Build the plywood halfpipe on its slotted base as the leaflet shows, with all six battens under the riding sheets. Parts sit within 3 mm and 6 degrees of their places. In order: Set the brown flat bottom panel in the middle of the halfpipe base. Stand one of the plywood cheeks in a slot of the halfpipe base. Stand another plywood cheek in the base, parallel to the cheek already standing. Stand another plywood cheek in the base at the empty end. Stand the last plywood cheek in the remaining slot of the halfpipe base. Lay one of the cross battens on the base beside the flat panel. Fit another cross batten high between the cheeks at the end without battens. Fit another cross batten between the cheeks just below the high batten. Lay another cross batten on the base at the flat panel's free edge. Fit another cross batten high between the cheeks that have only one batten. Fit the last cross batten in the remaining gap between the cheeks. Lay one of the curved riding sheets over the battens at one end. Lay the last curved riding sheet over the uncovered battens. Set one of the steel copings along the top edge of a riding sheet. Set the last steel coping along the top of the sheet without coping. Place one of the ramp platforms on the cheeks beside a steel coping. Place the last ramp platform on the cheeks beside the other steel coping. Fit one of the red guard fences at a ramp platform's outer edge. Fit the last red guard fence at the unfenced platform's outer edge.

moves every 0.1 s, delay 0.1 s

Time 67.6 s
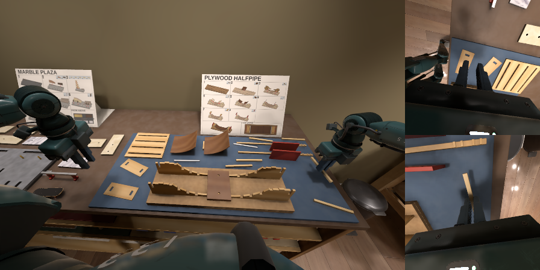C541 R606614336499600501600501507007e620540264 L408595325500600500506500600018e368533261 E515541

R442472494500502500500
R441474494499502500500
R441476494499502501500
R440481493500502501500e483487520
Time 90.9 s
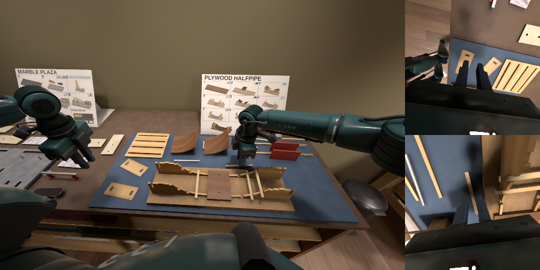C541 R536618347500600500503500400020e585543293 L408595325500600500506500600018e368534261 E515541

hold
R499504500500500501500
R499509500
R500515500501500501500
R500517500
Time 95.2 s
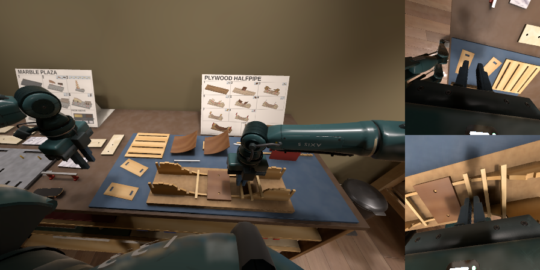C541 R532616321499600500600501494007e595539288 L408595325500600500506500600018e368534261 E515541

R501504499
R502503499
R502504500
R501505500
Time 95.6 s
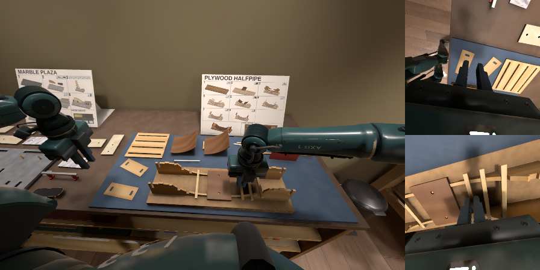C541 R532618321499600500600501494007e596540288 L408595325500600500506500600018e368534261 E515541

R500506500
R500506500
hold
hold
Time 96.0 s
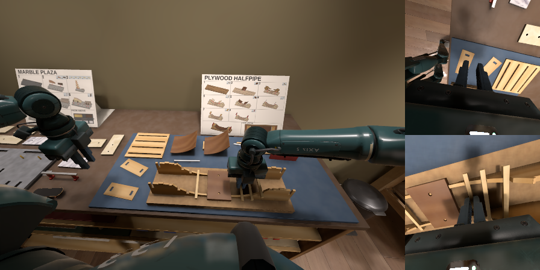C541 R532620321499600500600501494007e595541288 L408595325500600500506500600018e368534261 E515541

hold
R500500500500500500513
hold
hold
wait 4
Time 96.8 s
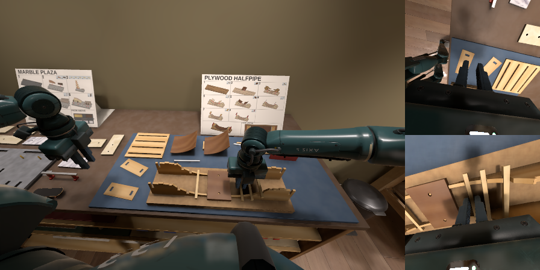C541 R532620321499600500600501494016e595541288 L408595325500600500506500600018e368534261 E515541

hold
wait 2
R500494500
R500487500
R500474500
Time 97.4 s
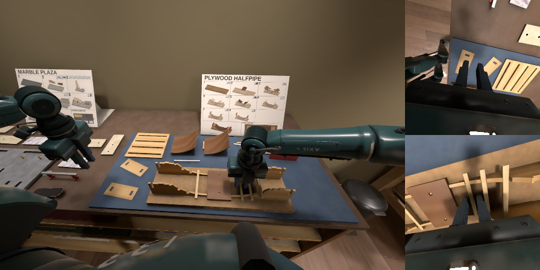C541 R532619321499600500600501494020e595541288 L408595325500600500506500600018e368534261 E515541

R500463501
R500456501500500499500
R500456500
R499465500
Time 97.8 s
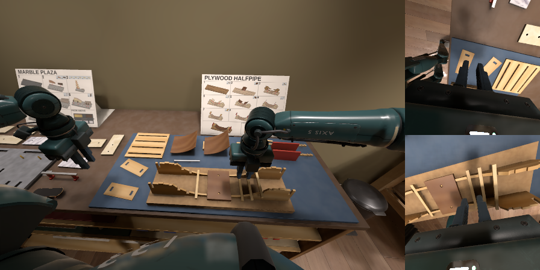C541 R532601321500600500600500494020e597531286 L408595325500600500506500600018e368534261 E515541

R500477500
R500489500
R500496500
hold
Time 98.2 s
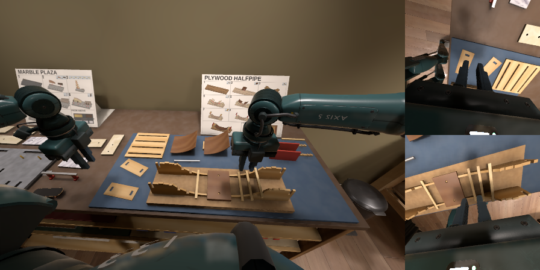C541 R532595321500600500600500494020e597528286 L408595325500600500506500600018e368534261 E515541

hold
hold
B499498507
B499494519
R500500500 L500500500 B500490534
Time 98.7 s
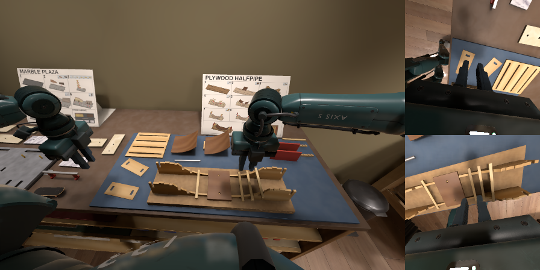C541 R532595321500600500600500494020e597528286 L408595325500600500506500600018e368534261 E515541

B500486547
B500483558
B499480567
B500478573
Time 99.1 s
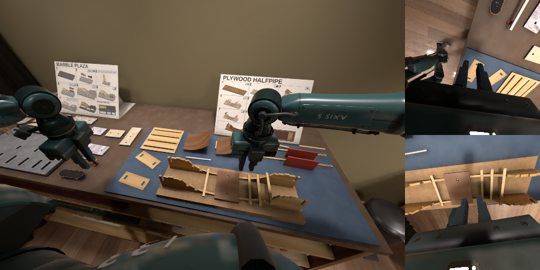C541 R532595321500600500600500494020e598528284 L408595325500600500506500600018e368534265 E515541

B500477576
B500477576
B500478575
B500479570
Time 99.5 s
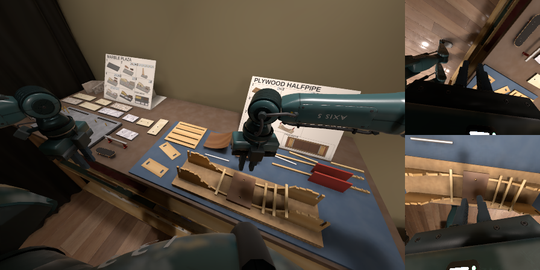C541 R532595321500600500600500494020e598528283 L408595325500600500506500600018e368534265 E515541

B500481562
B499484552
B499488540
B500492527
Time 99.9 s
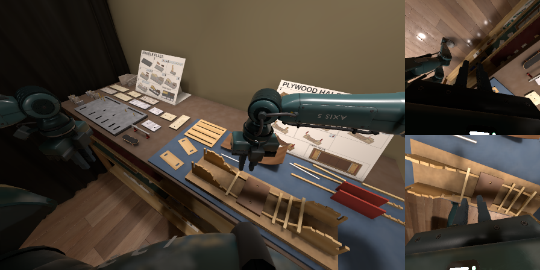C541 R532595321500600500600500494020e597528286 L408595325500600500506500600018e368534261 E515541

B500497513
hold
hold
hold
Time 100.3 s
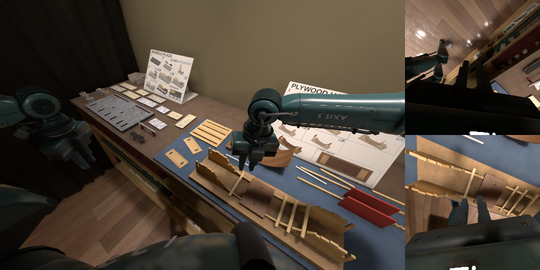C541 R532595321500600500600500494020e597528286 L408595325500600500506500600018e368534261 E515541

hold
E499500
E486502
E459505
E426509
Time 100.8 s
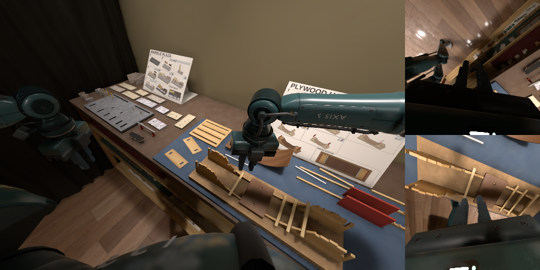C541 R531595321500600500600500495020e597528287 L407595324500600500504500600018e368534260 E514542

E403511
E400512
E419509
hold
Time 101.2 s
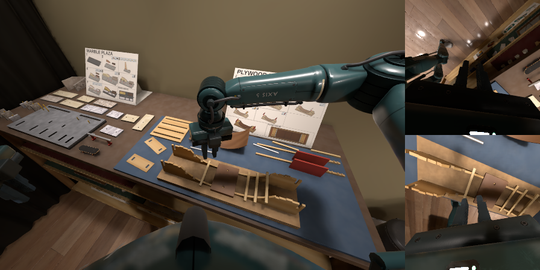C544 R499594327500600500596500529020e572528317 L381595288500600500471500596018e366533215 E494544

hold
hold
hold
hold
